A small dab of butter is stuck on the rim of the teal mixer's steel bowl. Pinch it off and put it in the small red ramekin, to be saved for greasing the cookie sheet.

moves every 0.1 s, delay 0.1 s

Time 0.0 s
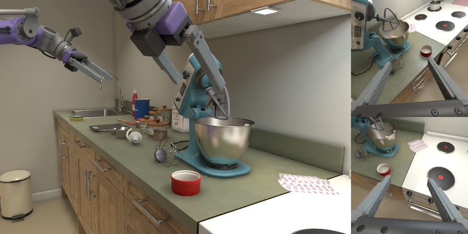C509 R509502366548562562573510433080e384480364 L442502481584553488484504401080e342482397

hold
R502501505
R505502512500500500492
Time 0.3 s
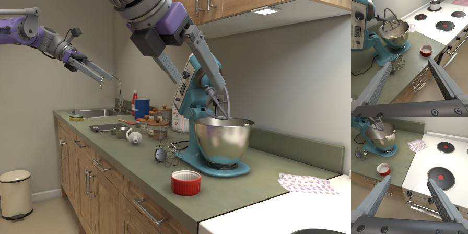C509 R509502367548562562573510433080e384480364 L442502481584553488484504401080e342482397

R509504522499500500500
R513506531499500500485
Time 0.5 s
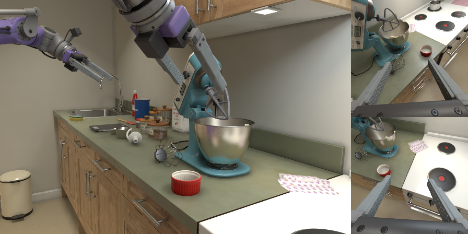C509 R511503369548562562573510433073e384480363 L442502481584553488484504401080e342482397

R517508538499500499500
R519509543498500499494
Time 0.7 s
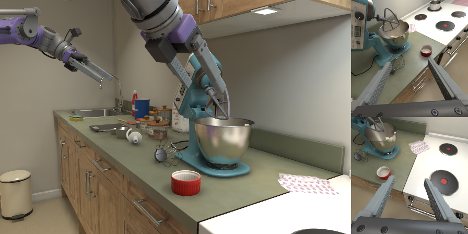C509 R515505379548563561574509433065e384479360 L442502481584553488484504401080e342482397

R519509545
R519508546499500499493
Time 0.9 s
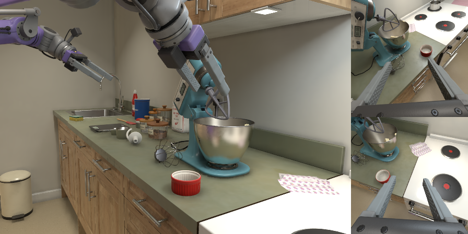C509 R519507389548564560574508433059e386479356 L442502481584553488484504401080e342482397

R519508546499500499500
R519509546498500499493
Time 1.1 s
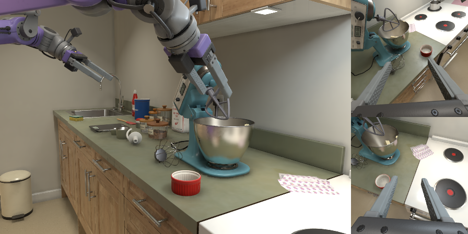C509 R523509400549564560574507433052e390478354 L442502481584553488484504401080e342482397

R520509545
R520509546499501500493
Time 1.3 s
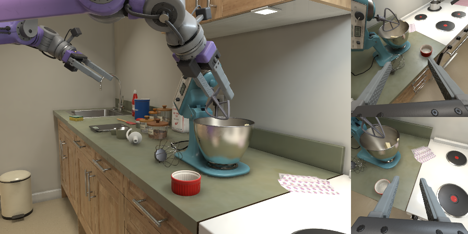C509 R527511410549564559574505433045e395478354 L442502481584553488484504401080e342482397

R520509546499500500500
R519509546499500499494
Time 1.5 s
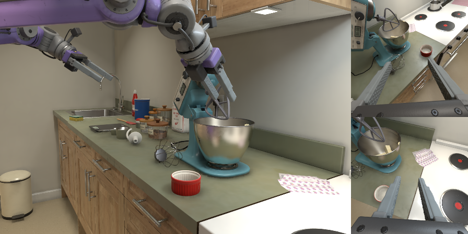C509 R532513420549565558574505432038e402478354 L442502481584553488484504401080e342482397

R519509545498500499500
R519509545498500499495
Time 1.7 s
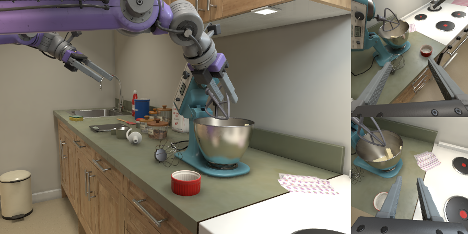C509 R535514428549565557573504432032e405479355 L442502481584553488484504401080e342482397

R520510545
R521511544499500499497
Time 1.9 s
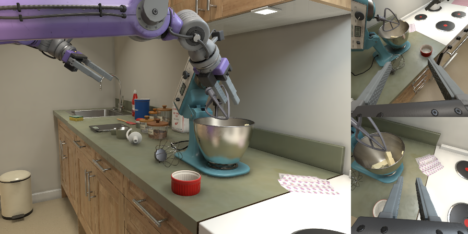C509 R540517440550566556574502432027e416481360 L442502481584553488484504401080e342482397

R522513543
R523515542499500500500
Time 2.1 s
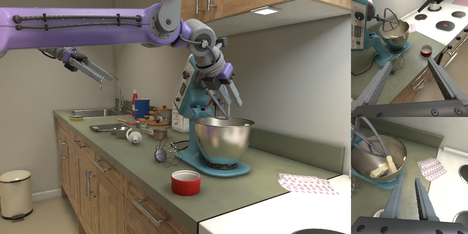C509 R545520450550566556574501432024e423484365 L442502481584553488484504401080e342482397

R522517538499500500500
R520517533
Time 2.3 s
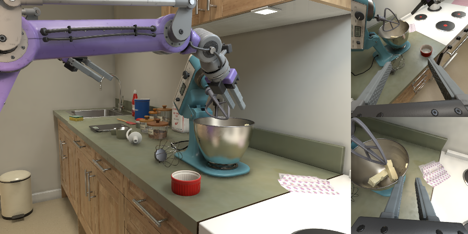C509 R550524458550567555574501432024e430488370 L442502481584553488484504401080e342482397

R516514524
R512510516
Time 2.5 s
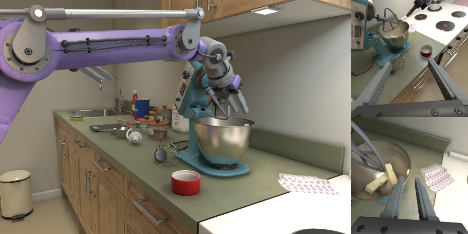C509 R553527464550567555574501432024e435492374 L442502481584553488484504401080e342482397

R506505508
R502502503
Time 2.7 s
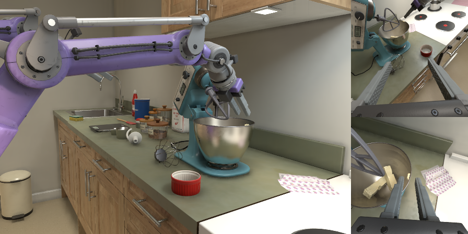C509 R555528466550567555573501432024e436493375 L442502481584553488484504401080e342482397

hold
hold
R500500500499500499500
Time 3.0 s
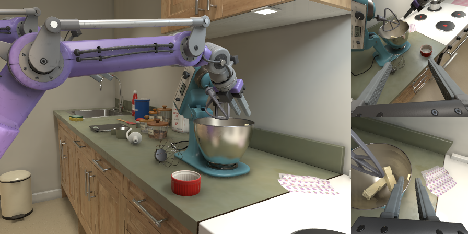C509 R555528466550567555574501432024e437494376 L442502481584553488484504401080e342482397

R502503502497501497500
R505507505496501494500
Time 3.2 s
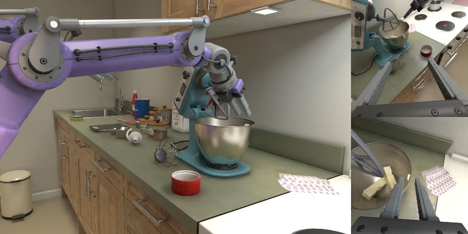C509 R555528466551567555574500432024e437494376 L442502481584553488484504401080e342482397

R507510508494501490500
R509512509492501488500
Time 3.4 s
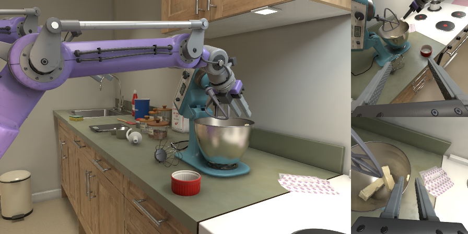C509 R556530468554566552573495432024e437494377 L442502481584553488484504401080e342482397

R509513509492501490500
R508513508494501493500
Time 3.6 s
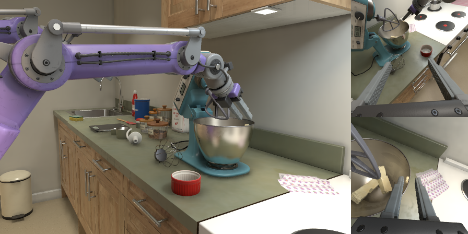C509 R558532470560564548571484432024e437494378 L442502481584553488484504401080e342482397

R507511506495501495500
R505510503496500497500
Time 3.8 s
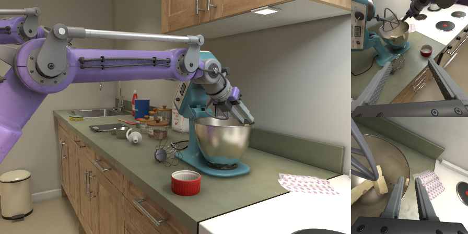C509 R560536472565562544570476433024e438496381 L442502481584553488484504401080e342482397

R503506502
R501502501500500499500
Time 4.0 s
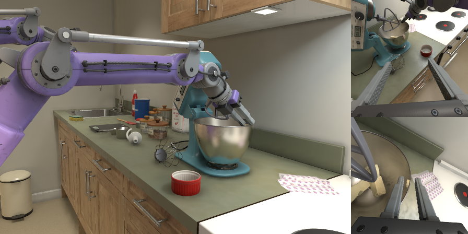C509 R561538472566562543569473433024e438497381 L442502481584553488484504401080e342482397

hold
R499500500500500500497
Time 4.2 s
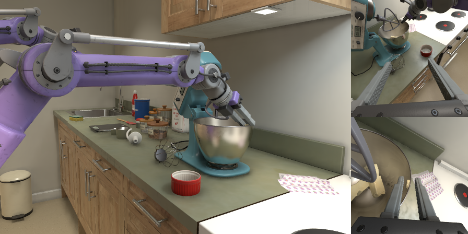C509 R561538472566562543569472433024e438497381 L442502481584553488484504401080e342482397

R500500500500500500496
hold
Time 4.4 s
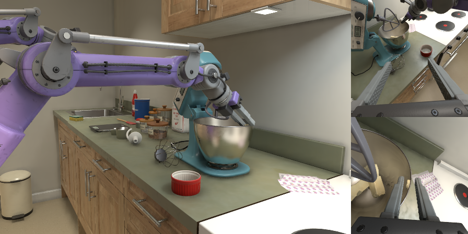C509 R561538472566562543569472433020e438497382 L442502481584553488484504401080e342482397

R500500500500500500497
hold
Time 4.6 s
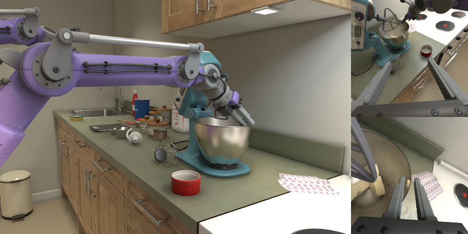C509 R561538473566562543569472433020e438497381 L442502481584553488484504401080e342482397

R500500500500500500497
hold
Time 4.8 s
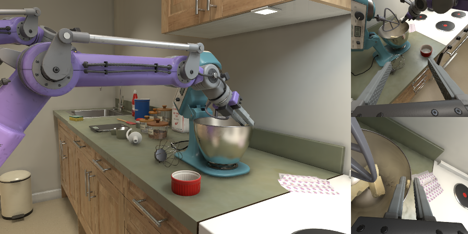C509 R561538473566562543569472433014e438497382 L442502481584553488484504401080e342482397

R500500499500500500497
hold
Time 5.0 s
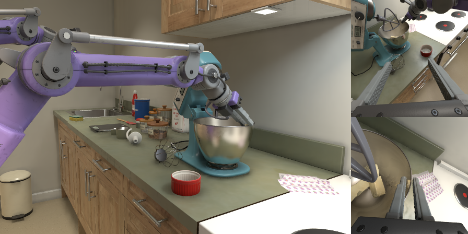C509 R561538473566562543569472433011e438497381 L442502481584553488484504401080e342482397

R500500500500500500497
hold
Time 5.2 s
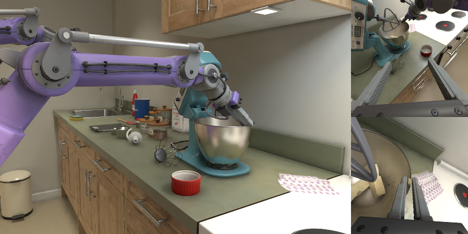C509 R561538472566562543569472433007e438497381 L442502481584553488484504401080e342482397

R499500501500500500497
hold
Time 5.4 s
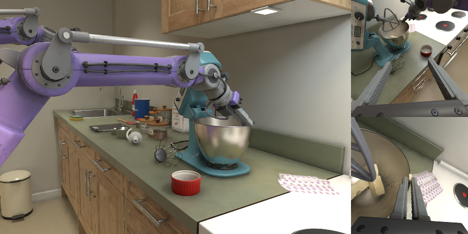C509 R561538472566562543569472433006e438497381 L442502481584553488484504401080e342482397

hold
hold
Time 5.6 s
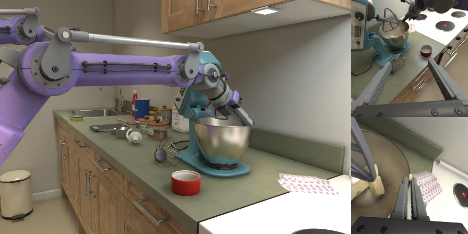C509 R561538472567561542569472433005e438496381 L441502481584553488484504401080e342482397

hold
R500499501499500501508
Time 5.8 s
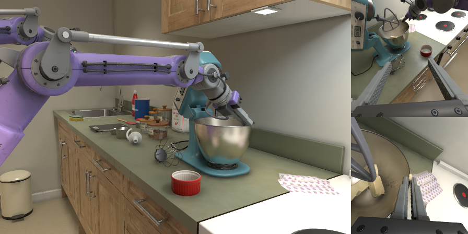C509 R561538472567561543569472433005e438496381 L442502481584553488484504401080e342482397

R501495500
R501490496
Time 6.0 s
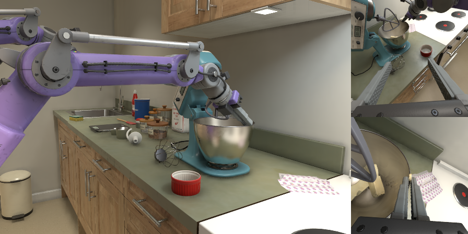C509 R561537472566562542569472433005e438497381 L442502481584553488484504401080e342482397

R500487490
R496486481501500500500
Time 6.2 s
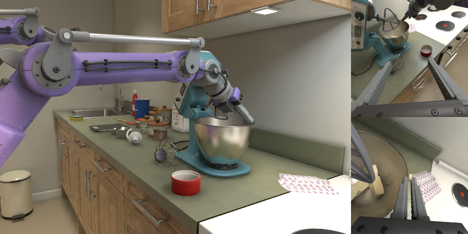C509 R562535471566562542569472433005e438497381 L442502481584553488484504401080e342482397

R490486475501500502500
R476493475501500505500
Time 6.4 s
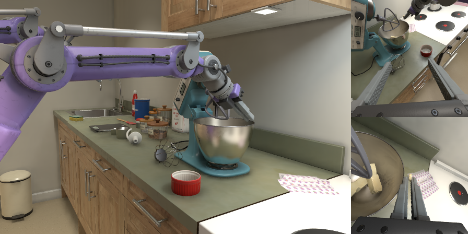C509 R560532466566562542569473433005e437495379 L442502481584553488484504401080e342482397

R462502478501501508500
R455510480501501509500
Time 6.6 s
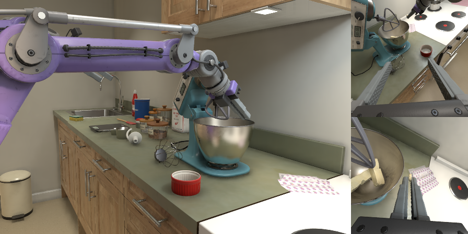C509 R552531460562566543570478432005e428488372 L442502481584553488484504401080e342482397

R454515481501501509500
R456522483501501509500
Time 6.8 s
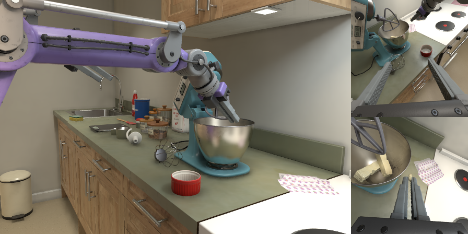C509 R544533456559568543571482432005e425486370 L442502481584553488484504401080e342482397

R459527484500500509500
R461530485500500508500
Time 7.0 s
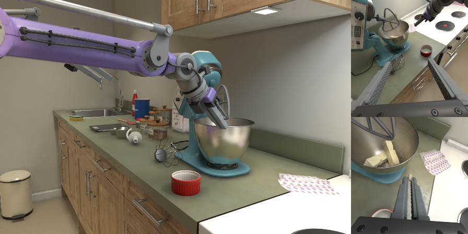C509 R534538453555571543571487431005e418482365 L442502481584553488484504401080e342482397

R462533486501500507500
R463535486501500506500
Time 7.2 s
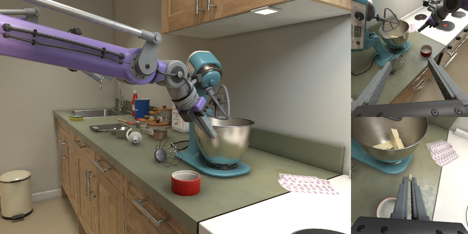C509 R526545449551574543572491431005e413481361 L442502481584553488484504401080e342482397

R465534487500501506500
R469531488500501506500
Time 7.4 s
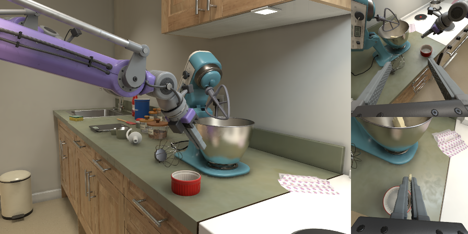C509 R516555445548576544572495430005e407479357 L442502481584553488484504401080e342482397

R475526490500500505500
R482518493500500504500
